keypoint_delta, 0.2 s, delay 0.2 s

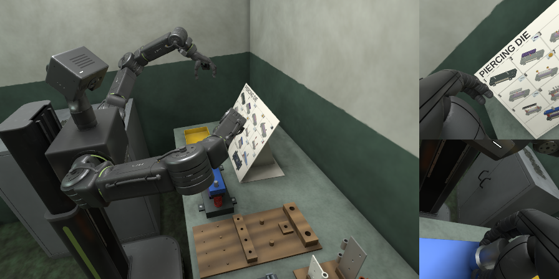R -51 551 714, 0 100 0, -90 0 43, 25, tips 13 20 104, 21 58 105, 5 58 105, -9 34 52, -18 34 47. L -51 346 1080, 0 100 0, -98 0 -19, 65, tips 13 0 104, 20 -78 105, 5 -78 105, -8 -34 56, -18 -33 50. Base. Camera 680, -5 54 84, 100 9 0

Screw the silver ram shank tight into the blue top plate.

R499500499467500490538501510t501516495i498491497m500492497r500500497l500501497 L500500500495500498504500500t500501500i500499500m500500500r500500499l500500499
